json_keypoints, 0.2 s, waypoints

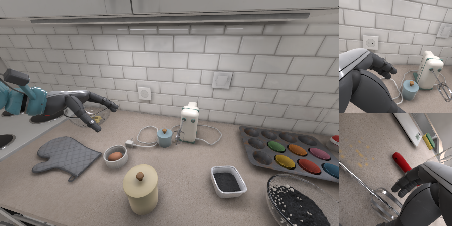R 418 -727 31, -18 4 -98, -19 -98 0, 62, tips 15 8 124, 21 85 126, 4 85 125. L 483 188 260, -3 -77 -64, -100 5 -1, 92, tips 15 7 124, 21 -100 126, 4 -100 125. Base. Head 0 31. Camera 161 0 468, 85 0 -52, 0 -100 0
{"right": {"points": [440.6, -730.8, 149.2, 426.4, -686.1, 31.3, 410.4, -767.0, 31.4], "thumb": [15.1, 7.8, 124.2], "index": [21.1, 85.2, 125.5], "middle": [4.1, 85.5, 125.1]}, "left": {"points": [487.2, 280.2, 337.0, 427.5, 190.8, 259.7, 539.1, 185.5, 260.4], "thumb": [15.0, 6.7, 124.5], "index": [20.9, -100.1, 125.6], "middle": [4.1, -100.1, 125.2]}, "base": [0.0, 0.0, 0.000], "head": [0.002, 0.548]}

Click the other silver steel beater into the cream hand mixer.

{"right": {"points": [433.2, -738.3, 146.8, 419.1, -696.1, 28.0, 410.9, -777.9, 28.4], "thumb": [15.3, 8.4, 123.9], "index": [21.0, 85.4, 125.5], "middle": [4.0, 86.2, 125.1]}, "left": {"points": [486.5, 279.9, 337.2, 427.3, 190.5, 259.9, 538.0, 185.2, 260.7], "thumb": [15.1, 6.8, 124.5], "middle": [4.2, -99.4, 125.1]}, "head": [0.007, 0.550]}
